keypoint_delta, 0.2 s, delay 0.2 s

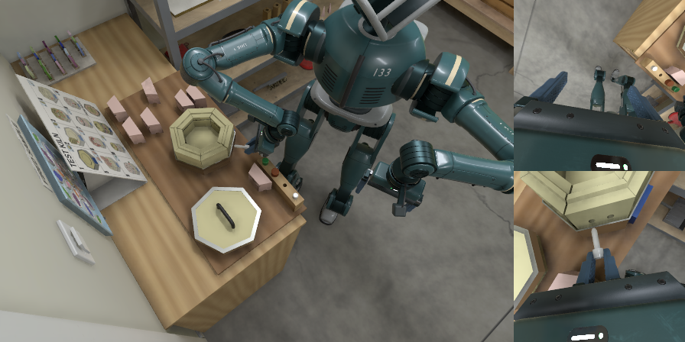R -10 988 596, -56 82 9, 15 0 99, 16. L 332 796 332, 0 100 0, -88 0 48, 110. Base. Camera 1872, 1 89 46, 100 -2 0

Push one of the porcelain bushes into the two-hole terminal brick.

R497500500501500508499500492 L500500500 B500500500
